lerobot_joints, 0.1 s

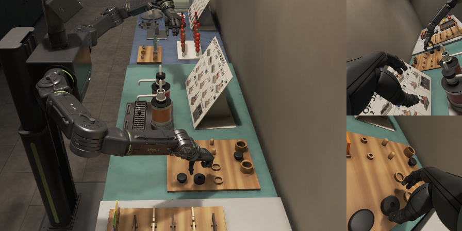R joints 98 62 -118 88 106 -33 -18, 574 -314 72, 0 1 -100, 82 57 0, 60, tips 13 3 105, 20 76 106, 5 76 106, -8 34 56, -18 33 50. L joints 84 75 -60 93 133 -75 -34, 477 296 335, 0 -39 -92, -51 79 -34, 54, tips 13 -6 105, 20 -73 105, 6 -73 105, -8 -34 55, -18 -33 50. Torso joints 680. Base. Camera 475 -1217 957, 0 81 -58, 100 -1 -1
{"right_j1.pos": 98.1, "right_j2.pos": 61.7, "right_j3.pos": -118.1, "right_j4.pos": 88.2, "right_j5.pos": 106.3, "right_j6.pos": -32.9, "right_j7.pos": -17.6, "right_grip.pos": 75, "right_thumb_x.pos": 12.8, "right_thumb_y.pos": 2.9, "right_thumb_z.pos": 104.6, "right_index_x.pos": 19.8, "right_index_y.pos": 75.6, "right_index_z.pos": 105.5, "right_middle_x.pos": 5.0, "right_middle_y.pos": 75.8, "right_middle_z.pos": 105.6, "right_ring_x.pos": -8.1, "right_ring_y.pos": 33.7, "right_ring_z.pos": 55.5, "right_little_x.pos": -17.9, "right_little_y.pos": 32.6, "right_little_z.pos": 49.8, "left_j1.pos": 83.9, "left_j2.pos": 75.1, "left_j3.pos": -59.8, "left_j4.pos": 93.2, "left_j5.pos": 132.9, "left_j6.pos": -74.8, "left_j7.pos": -34.0, "left_grip.pos": 67, "left_thumb_x.pos": 12.6, "left_thumb_y.pos": -6.1, "left_thumb_z.pos": 104.5, "left_index_x.pos": 20.3, "left_index_y.pos": -72.9, "left_index_z.pos": 105.2, "left_middle_x.pos": 5.6, "left_middle_y.pos": -72.8, "left_middle_z.pos": 104.8, "left_ring_x.pos": -8.3, "left_ring_y.pos": -33.8, "left_ring_z.pos": 55.5, "left_little_x.pos": -18.1, "left_little_y.pos": -33.1, "left_little_z.pos": 49.6, "t1.pos": 680.2, "forward.pos": 0.0, "left.pos": 0.0, "turn_left.pos": 0.0}

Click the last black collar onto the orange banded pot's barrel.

{"right_j1.pos": 95.9, "right_j2.pos": 61.6, "right_j3.pos": -117.6, "right_j4.pos": 86.4, "right_j5.pos": 107.1, "right_j6.pos": -31.7, "right_j7.pos": -19.7, "right_grip.pos": 75, "right_thumb_x.pos": 12.3, "right_thumb_y.pos": 2.5, "right_thumb_z.pos": 104.6, "right_index_x.pos": 20.3, "right_index_y.pos": 75.3, "right_index_z.pos": 105.5, "right_middle_x.pos": 5.0, "right_middle_y.pos": 75.5, "right_middle_z.pos": 105.6, "right_ring_x.pos": -8.1, "right_ring_y.pos": 34.0, "right_ring_z.pos": 54.9, "right_little_x.pos": -17.7, "right_little_y.pos": 32.6, "right_little_z.pos": 49.5, "left_j1.pos": 83.9, "left_j2.pos": 75.1, "left_j3.pos": -59.8, "left_j4.pos": 93.2, "left_j5.pos": 132.9, "left_j6.pos": -74.8, "left_j7.pos": -34.0, "left_grip.pos": 67, "left_thumb_x.pos": 12.6, "left_thumb_y.pos": -6.3, "left_thumb_z.pos": 104.5, "left_index_x.pos": 20.3, "left_index_y.pos": -73.1, "left_index_z.pos": 105.2, "left_middle_x.pos": 5.6, "left_middle_y.pos": -72.9, "left_middle_z.pos": 104.9, "left_ring_x.pos": -8.5, "left_ring_y.pos": -33.6, "left_ring_z.pos": 55.1, "left_little_x.pos": -17.9, "left_little_y.pos": -33.1, "left_little_z.pos": 49.4, "t1.pos": 680.2, "forward.pos": 0.0, "left.pos": 0.1, "turn_left.pos": 0.0}
